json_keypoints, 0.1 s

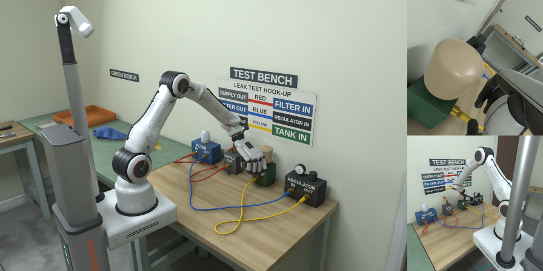R 655 -54 79, -3 0 -100, 13 -99 0, 14, tips 24 42 155, 25 92 156, 9 62 105, -14 57 94, -31 56 85. Base. Camera -395 -1084 874, 55 75 -37, 80 -60 -3
{"arm": {"points": [658.6, -54.3, 198.7, 653.2, -37.7, 78.8, 657.6, -71.0, 78.7], "thumb": [24.1, 41.8, 154.6], "index": [24.6, 91.6, 156.4], "middle": [8.7, 61.8, 105.2], "ring": [-14.1, 57.3, 93.6], "little": [-30.6, 55.8, 84.9]}, "base": [0.0, 0.0, 0.000]}

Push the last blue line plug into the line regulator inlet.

{"arm": {"points": [658.9, -54.6, 194.8, 653.4, -38.1, 74.9, 657.8, -71.3, 74.9], "thumb": [23.9, 41.9, 153.9], "index": [24.6, 91.2, 156.2], "middle": [8.6, 62.0, 105.6], "ring": [-14.2, 57.5, 93.6], "little": [-29.8, 56.0, 84.3]}}
